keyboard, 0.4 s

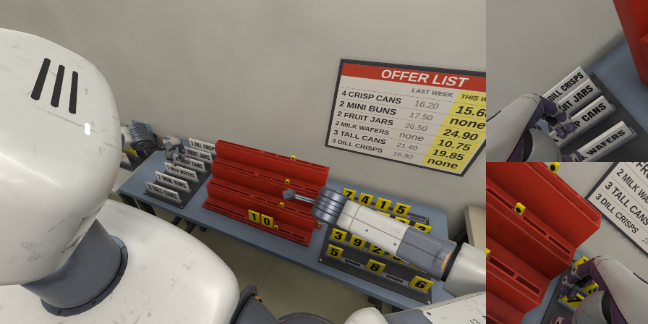R 194 653 454, 2 100 4, 43 -5 90, 27, tips 15 26 124, 24 68 126, 6 68 126, -10 40 66, -22 40 59. L -316 666 762, 1 100 3, -45 3 -89, 25, tips 15 -27 124, 24 -68 125, 6 -67 125, -10 -40 66, -21 -39 60. Base. Camera 1571, -5 67 74, 100 8 0

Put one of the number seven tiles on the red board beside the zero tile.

R> d65 f20 w28 little 1 -1 1
